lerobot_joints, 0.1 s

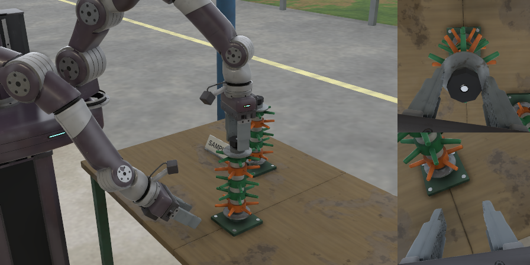R joints -42 52 43 54 115 28 38, 429 278 87, 17 73 -66, 97 -22 0, 50. L joints 34 29 17 89 0 45 43, 420 433 240, 0 0 -100, -98 22 0, 52. Torso joints 781. Base. Camera 1242 -243 731, -76 52 -40, 57 82 -2
{"right_j1.pos": -42.4, "right_j2.pos": 52.4, "right_j3.pos": 43.2, "right_j4.pos": 53.9, "right_j5.pos": 114.6, "right_j6.pos": 28.1, "right_j7.pos": 38.2, "right_grip.pos": 53, "left_j1.pos": 34.0, "left_j2.pos": 28.5, "left_j3.pos": 17.3, "left_j4.pos": 88.7, "left_j5.pos": -0.1, "left_j6.pos": 45.0, "left_j7.pos": 43.4, "left_grip.pos": 55, "t1.pos": 781.2, "forward.pos": 0.0, "left.pos": 0.0, "turn_left.pos": 0.0}

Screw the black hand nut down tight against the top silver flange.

{"right_j1.pos": -42.4, "right_j2.pos": 52.4, "right_j3.pos": 43.2, "right_j4.pos": 53.9, "right_j5.pos": 114.6, "right_j6.pos": 28.1, "right_j7.pos": 38.2, "right_grip.pos": 53, "left_j1.pos": 34.0, "left_j2.pos": 28.6, "left_j3.pos": 17.5, "left_j4.pos": 88.4, "left_j5.pos": -0.3, "left_j6.pos": 45.2, "left_j7.pos": 70.5, "left_grip.pos": 55, "t1.pos": 781.2, "forward.pos": 0.1, "left.pos": 0.0, "turn_left.pos": 0.0}
